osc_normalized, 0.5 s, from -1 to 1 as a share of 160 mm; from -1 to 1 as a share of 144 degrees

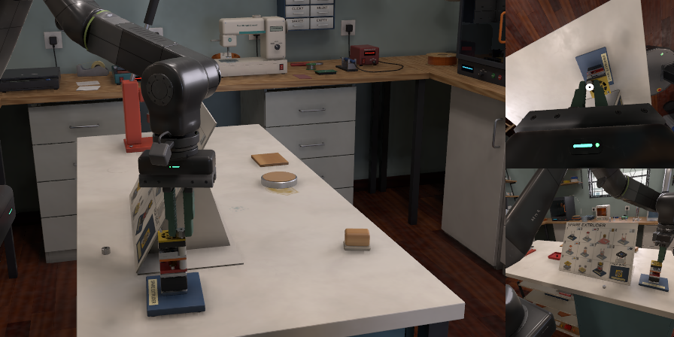R 534 -438 128, 0 0 -100, -98 22 0, 14. Base. Camera 503 -1414 519, 14 95 -29, 99 -15 -2

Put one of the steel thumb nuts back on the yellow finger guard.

[0.002, 0.004, -0.003, -0.001, 0.002, -0.444, 0.83, 0.000, 0.000, 0.000]
